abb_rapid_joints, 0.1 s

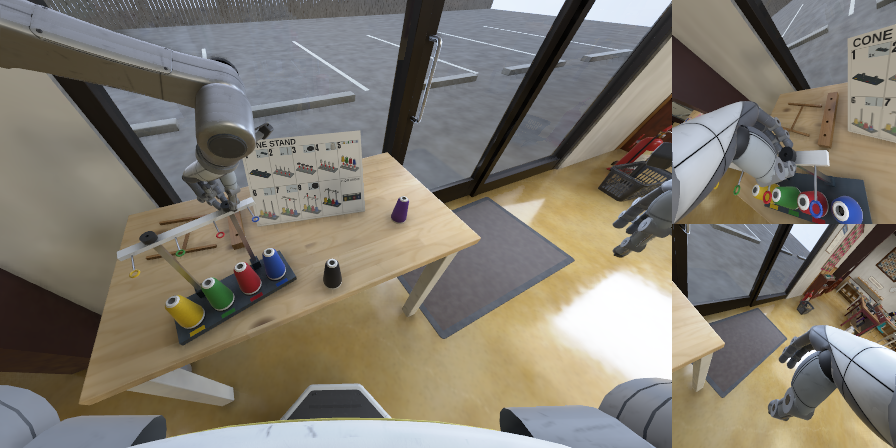R joints 106 127 -92 133 -105 87 -105, 364 -499 341, -1 0 -100, 64 -77 0, 60, tips 12 12 134, 26 89 136, 7 89 135, -11 43 71. L joints 115 62 -108 117 -94 93 -44, 514 242 288, -1 0 -100, -42 -91 0, 19, tips 16 -33 134, 26 -68 135, 6 -68 135, -11 -47 60. Torso joints 741. Base. Camera 133 -3 638, 67 -1 -74, -2 -100 0
T_ROB_R: MoveAbsJ [106.0,127.1,-91.5,133.0,-104.8,87.2,-104.5], vmax, fine, tool0;
T_ROB_R: g_MoveTo 60.5;
T_ROB_R: Set_thumb [12.3,12.3,134.1];
T_ROB_R: Set_index [25.6,89.1,135.8];
T_ROB_R: Set_middle [6.9,88.8,135.0];
T_ROB_R: Set_ring [-10.6,43.3,71.0];
T_ROB_L: MoveAbsJ [115.1,61.9,-108.4,116.8,-94.2,92.5,-43.8], vmax, fine, tool0;
T_ROB_L: g_MoveTo 18.9;
T_ROB_L: Set_thumb [15.7,-32.8,133.7];
T_ROB_L: Set_index [25.9,-67.8,135.0];
T_ROB_L: Set_middle [6.1,-68.0,134.8];
T_ROB_L: Set_ring [-10.7,-46.8,60.2];
Set_torso [741.0];
Set_base [0.0,0.0,0.0];

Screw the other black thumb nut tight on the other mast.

T_ROB_R: MoveAbsJ [106.0,127.0,-91.5,133.1,-104.8,87.2,-104.4], vmax, fine, tool0;
T_ROB_R: g_MoveTo 60.6;
T_ROB_R: Set_thumb [12.2,12.9,134.1];
T_ROB_R: Set_index [25.6,89.3,135.8];
T_ROB_R: Set_middle [6.8,88.8,135.0];
T_ROB_R: Set_ring [-10.7,43.3,71.1];
T_ROB_L: MoveAbsJ [115.0,69.8,-106.5,124.7,-104.7,82.4,-63.9], vmax, fine, tool0;
T_ROB_L: g_MoveTo 4.2;
T_ROB_L: Set_thumb [14.7,-45.8,129.8];
T_ROB_L: Set_index [24.7,-62.0,133.7];
T_ROB_L: Set_middle [6.1,-62.0,132.7];
T_ROB_L: Set_ring [-10.7,-46.1,60.5];
